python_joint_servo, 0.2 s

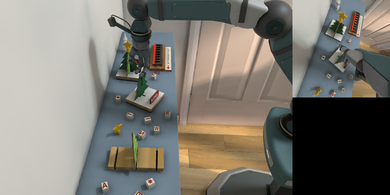R joints -1 30 65 85 108, 644 39 148, 18 58 -80, -23 -77 -60, 0, tips 65 96 79, 23 81 105, 5 84 111. Torso joints 490. Base. Camera 428 679 660, 19 -71 -67, -97 -25 -1
arm.servo_j([-0.019, 0.524, 1.127, 1.486, 1.880])
arm.gripper.move(0.000)
arm.move_thumb(0.065, 0.096, 0.079)
arm.move_index(0.023, 0.081, 0.105)
arm.move_middle(0.005, 0.084, 0.111)
torso.move(0.490)
base.move(0.000, 0.000, 0.000)

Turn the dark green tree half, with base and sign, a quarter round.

arm.servo_j([-0.017, 0.524, 1.171, 1.442, 1.879])
arm.move_index(0.023, 0.080, 0.105)
